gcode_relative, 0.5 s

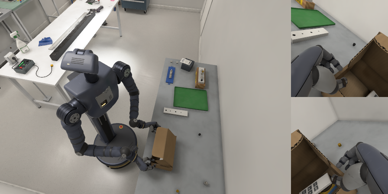R 578 -68 956, 51 70 -51, 81 -59 0, 8, tips 15 30 124, 15 63 125, 6 44 74, -10 40 66, -21 39 60. L 483 145 957, 86 -9 -50, -10 -99 0, 8, tips 15 -30 124, 15 -64 125, 7 -43 74, -10 -40 66, -21 -39 59. Base. Camera 689 -328 2126, -35 48 -81, 80 60 1

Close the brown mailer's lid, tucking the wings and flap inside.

T1 G91 G1 X-7.2 Y-47.5 Z13.9 A-3.1 B1.4 C5.4 S8.2
T2 G91 G1 X-32.0 Y41.5 Z5.0 A2.2 B4.2 C-9.9 S8.0
